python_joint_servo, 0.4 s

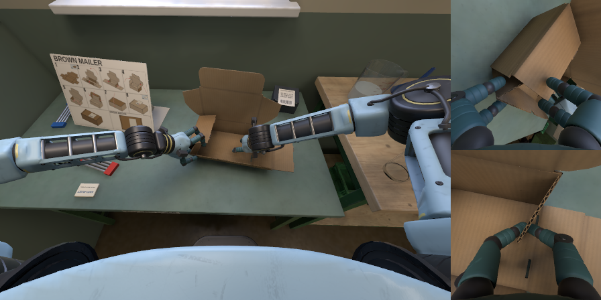R joints 94 28 -126 106 -131 56 8, 501 -102 20, 48 -1 -88, 1 -100 1, 0, tips 21 -4 130, 19 9 130, -19 68 128, -19 -66 125. L joints 80 62 -107 123 -127 30 26, 454 100 83, 42 -54 -73, 46 -56 69, 57, tips 18 36 119, 19 -37 119, -19 -37 119, -19 27 116. Torso joints 696. Base. Head 0 57. Camera 118 2 583, 54 0 -84, 0 -100 0
right.servo_j([1.638, 0.487, -2.199, 1.855, -2.291, 0.979, 0.141])
right.gripper.move(0.000)
right.move_thumb(0.021, -0.004, 0.130)
right.move_index(0.019, 0.009, 0.130)
right.move_middle(-0.019, 0.068, 0.128)
right.move_ring(-0.019, -0.066, 0.125)
left.servo_j([1.392, 1.081, -1.867, 2.153, -2.219, 0.527, 0.459])
left.gripper.move(0.057)
left.move_thumb(0.018, 0.036, 0.119)
left.move_index(0.019, -0.037, 0.119)
left.move_middle(-0.019, -0.037, 0.119)
left.move_ring(-0.019, 0.027, 0.116)
torso.move(0.696)
base.move(0.000, 0.000, 0.000)
head.move(-0.001, 0.998)

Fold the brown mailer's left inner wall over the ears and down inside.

right.servo_j([1.616, 0.497, -2.216, 1.851, -2.333, 0.936, 0.138])
right.move_thumb(0.019, 0.020, 0.114)
right.move_index(0.019, -0.030, 0.100)
right.move_middle(-0.019, 0.064, 0.130)
left.servo_j([1.397, 1.062, -1.862, 2.132, -2.202, 0.536, 0.464])
left.gripper.move(0.055)
left.move_index(0.019, -0.035, 0.119)
left.move_middle(-0.019, -0.036, 0.119)
left.move_ring(-0.019, 0.053, 0.120)
torso.move(0.695)
head.move(0.000, 0.998)
